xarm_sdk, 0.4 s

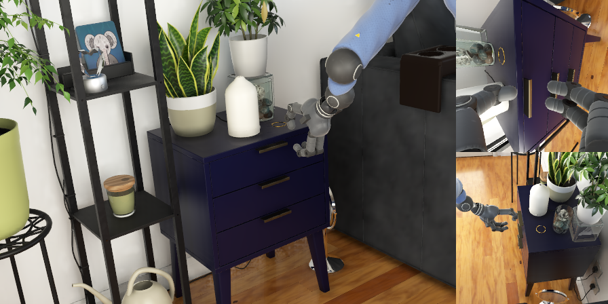R 664 -570 645, 53 -56 -63, -41 48 -77, 47, tips 0 -36 161, 15 34 160, -15 34 160. Camera 466 1136 1225, 22 -92 -34, -98 -20 -9
arm.set_servo_cartesian([663.6, -570.4, 645.1, -129.3, 1.6, -137.6])
arm.set_gripper_position(264)
arm.move_thumb(0.0, -36.0, 160.6)
arm.move_index(15.2, 33.9, 160.1)
arm.move_middle(-15.2, 33.9, 160.1)

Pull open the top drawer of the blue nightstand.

arm.set_servo_cartesian([698.9, -574.4, 635.2, -119.9, 0.4, -135.0])
arm.set_gripper_position(270)
arm.move_thumb(0.0, -36.3, 159.0)
arm.move_index(15.2, 34.6, 160.1)
arm.move_middle(-15.2, 34.6, 160.1)
